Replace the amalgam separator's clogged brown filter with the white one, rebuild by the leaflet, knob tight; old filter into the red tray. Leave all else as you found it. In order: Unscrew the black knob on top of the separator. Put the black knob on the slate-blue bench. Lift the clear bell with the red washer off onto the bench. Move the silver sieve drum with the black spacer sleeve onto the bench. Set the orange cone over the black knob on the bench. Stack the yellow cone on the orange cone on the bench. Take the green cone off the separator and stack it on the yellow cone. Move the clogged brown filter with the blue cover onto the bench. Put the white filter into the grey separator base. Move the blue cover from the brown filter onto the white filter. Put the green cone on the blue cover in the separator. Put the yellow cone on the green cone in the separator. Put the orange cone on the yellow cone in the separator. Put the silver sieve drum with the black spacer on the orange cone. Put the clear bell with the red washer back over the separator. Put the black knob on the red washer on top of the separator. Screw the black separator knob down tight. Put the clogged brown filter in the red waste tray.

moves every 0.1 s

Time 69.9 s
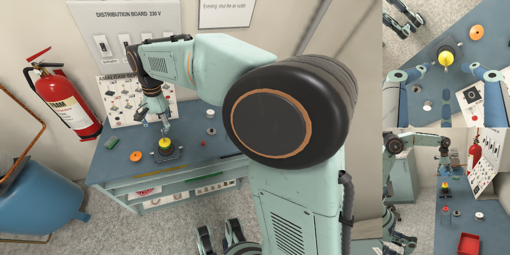C546 R470594344500600500439500579068t500458647i536521646m464521646e527522278 E489546

hold
hold
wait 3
R500514500
R500530500
R500543501500501500500
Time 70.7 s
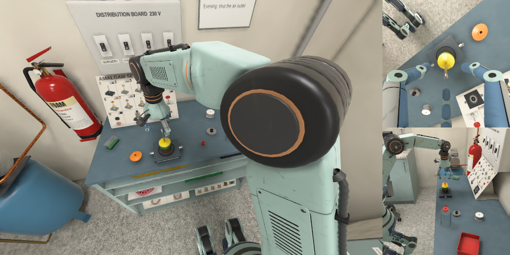C546 R470602344500600500439500579068t500458647i536521646m464521646e526522278 E489546

R500549501
R500543500
R500531500
R500520500
R500512500
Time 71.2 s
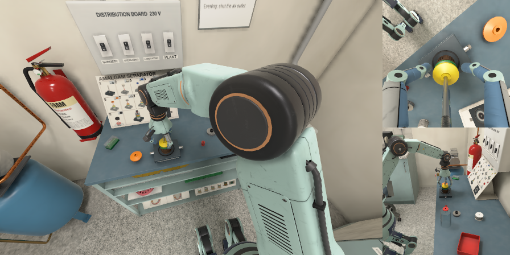C546 R470620344500600500439500579068t500458647i536521646m464521646e524526282 E489546

R500506500
hold
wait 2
Rt500505500i496498500m504497500
hold
Rt500505500i496498500m504497500
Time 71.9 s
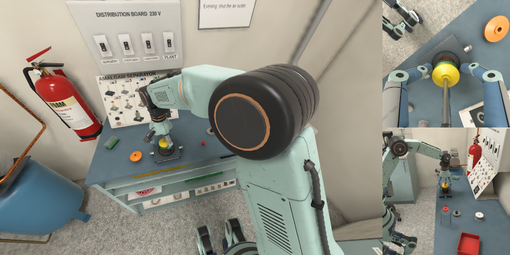C546 R470621344500600500439500579062t500461647i534520646m466519647e524526283 E489546

Rt500505500i496498500m504498500
Rt500505500i496498500m504498500
Rt500505500i496498500m504498500
Rt500500499i496498500m504498500
R500500500t500501500i500499500m501500500
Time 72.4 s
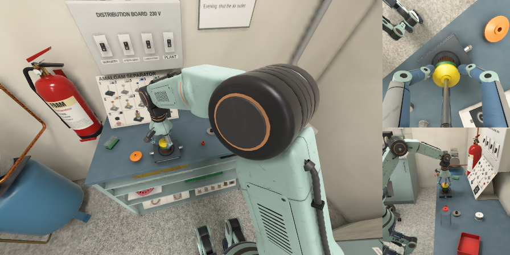C546 R470621344500600500439500579053t500466647i530517647m471517647e524526283 E489546

Rt500507498i494496498m506496498
Rt500513497i487493496m512493496
Rt500515495i483490493m517490493
hold
R500494500i484491494
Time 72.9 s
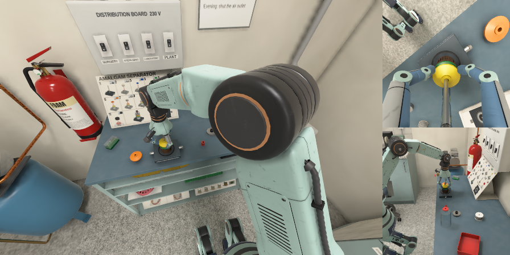C546 R470621344500600500439500579049t500468646i529516646m472517646e524526283 E489546

R500483500
R500471500
R500461500
R500456500
R500456500
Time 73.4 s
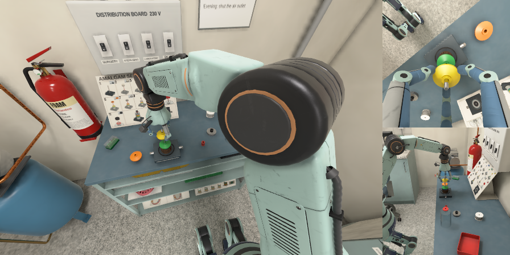C546 R470605344500600500439500579049t500468646i528517646m472517646e526523279 E489546

R497462499500499500500
R491473497500498500500
R483488496500496500500
R475505494500494500500
R468517492499492500500
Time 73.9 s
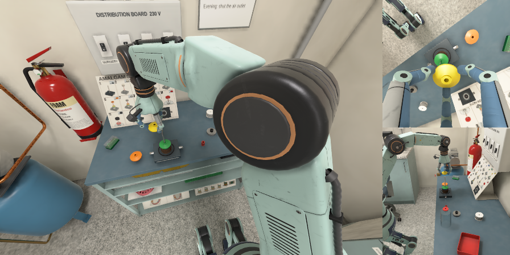C546 R463594342500600500435500576049t500468646i528517646m472517646e523524279 E489546

R461523490500490500500
R457526489500489500500m515489494
R456527489500488500500
R460530490500489501500
R466536491500491501500
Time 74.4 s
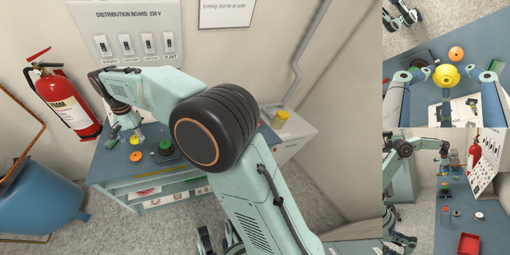C546 R441608336500600500421500561049t500468646i528517646m472516646e509534282 E489546

R475541493500493501500
R485545497
R493541499
R498533500
R500522500
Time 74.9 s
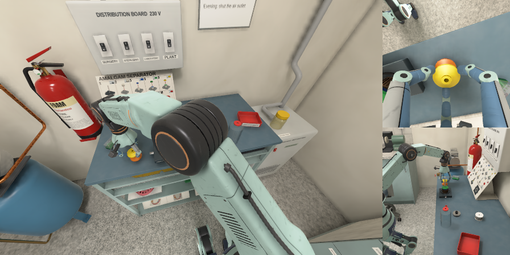C546 R433630334500600500417500556049t500468646i528517646m472516646e501542285 E489546

R501513500
R501507500
R500503500
hold
hold
Rt500510497i488493496m512492496
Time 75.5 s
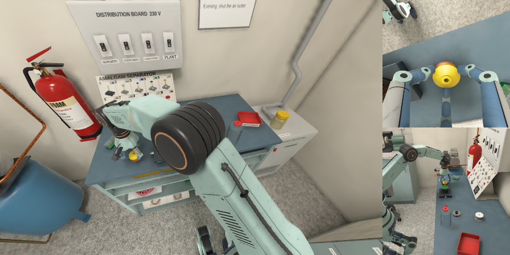C546 R433634334499600500417500556049t500467646i528517646m472516646e500543286 E489546

Rt500503499i496497499m504497499
Rt500499500i501501500m499500500
R500497500t500497500i503502500m497502500
R500485500t500496500i504503500m496502500
R501471499t500487500i511506500m489506500
R507462500501501500500t500489500i509505500m491505500
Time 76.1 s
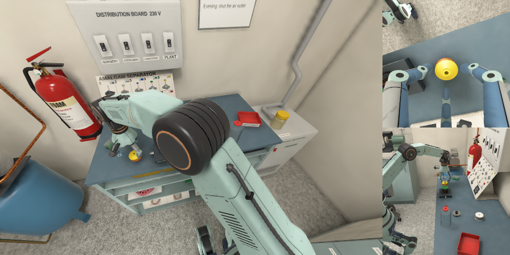C546 R433625334499600500417499556068t500458647i536521646m464520647e502541285 E489546

R514458502502502501500t500493500i506503500
R525461503504505504500
R535465504506509507500
R543466504508511509500
R545466504508510509500
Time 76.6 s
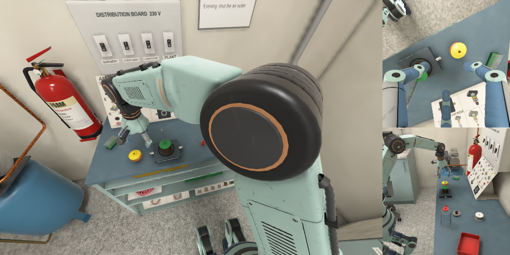C546 R450605336488599512427483566076t500454647i539523646m460523646e520524276 E489546

R545466505508510508500
R544468505507510508500
R539473504507510507500
R532480504507509506500
R521496503504506504500
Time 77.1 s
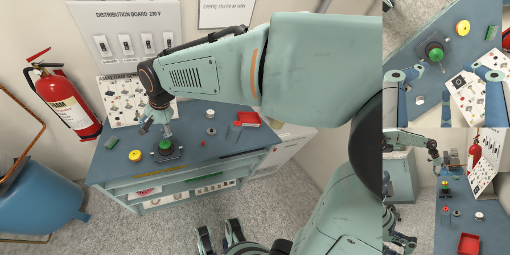C546 R471590339478593528443464574076t500454647i539523646m460523646e542512261 E489546

R513510502
R505514501
R501511500
hold
hold
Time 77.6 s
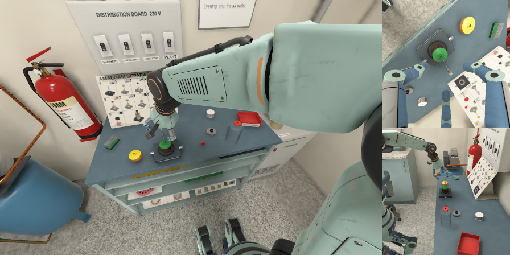C546 R473595339478593528444464574076t500454647i539523646m460523646e544511260 E489546

hold
hold
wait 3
R500511500500499500500
R499524500500499499500
R499536500
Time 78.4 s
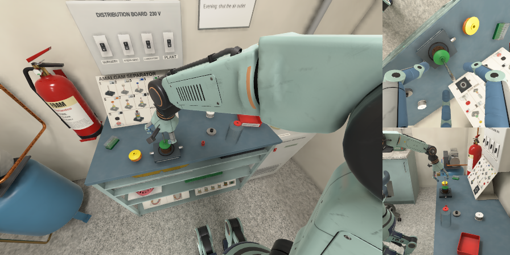C546 R473602339478594528443465574076t500454647i540523646m460523646e542512261 E489546

R500543500
R501544500
R500540500
R500532500
R500522500
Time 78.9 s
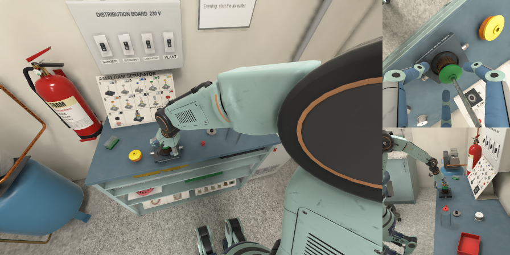C546 R473623339478594528443465574076t500454647i540523646m460523646e536515268 E489546

R500514500
R500509500
R500504500501500500500
hold
hold
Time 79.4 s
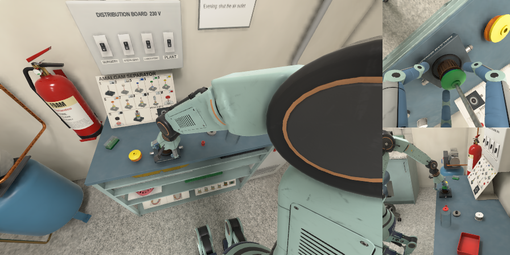C546 R473627340478593529443464574076t500454647i540523646m460523646e535516270 E489546

Ri491495500m509495500
Ri490494500m510494500
Rm509495500
Ri493496500m507497500
Ri490495499m511496499
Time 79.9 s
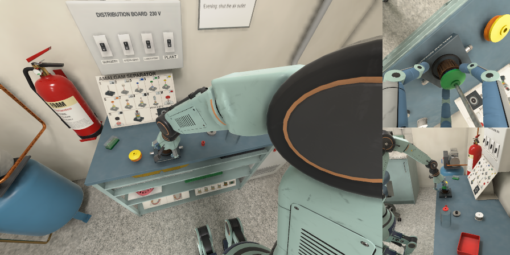C546 R473626340478593529443464574066t500454647i533518647m466518647e535516270 E489546

Ri486494498m514494498
Ri485494497m516494497
Ri483495496m518494496
Ri481495495m519495495
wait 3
R500498500
R500486500
R500473500
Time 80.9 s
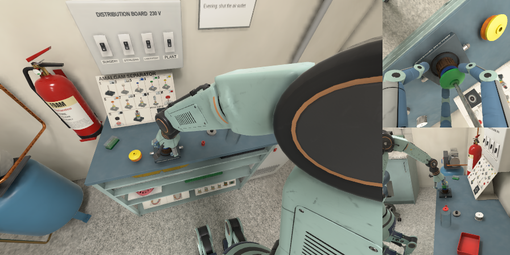C546 R473622340478593529443464574064t500454647i532516648m467517648e536515269 E489546

R500460500
R500450500
R500448499
R499452499
R494463498499499500500
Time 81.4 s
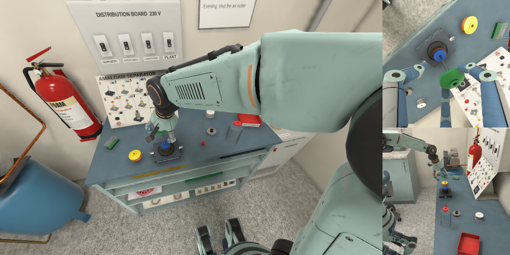C546 R472597340478593529443464574063t500454647i532516647m467517648e542512261 E489546

R486477496500497500500
R475495495500495500500
R466509493500494500500
R458517491500493500500
R452521489500491501500
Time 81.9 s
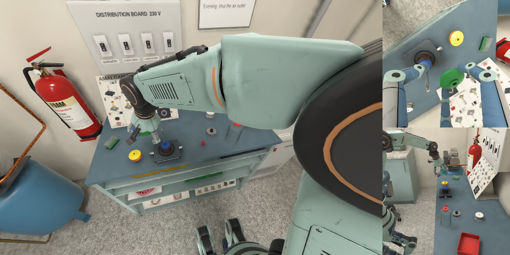C546 R454598336476593526435465567063t500454647i532515647m467517648e536514265 E489546

R453524489500490501500
R458528490500490501500
R468537492500494501500
R480544495
R491540498
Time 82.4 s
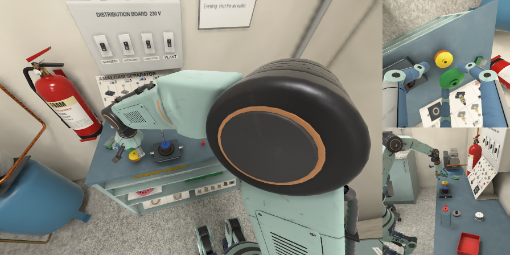C546 R437618331473593523428465559063t500454647i532515647m467517648e521521272 E489546

R498531500
R501521500
R501512500
R500505500
hold
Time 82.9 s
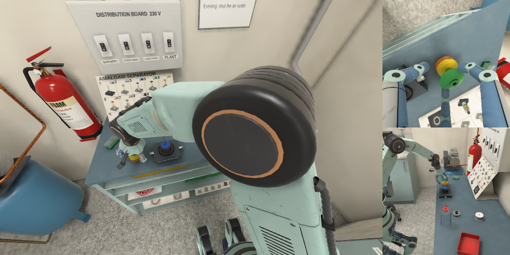C546 R437626331472593523428464559063t500454647i532515647m467517648e518524275 E489546

hold
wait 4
R499504501
R499508502501500500500
R498511502
R499512501
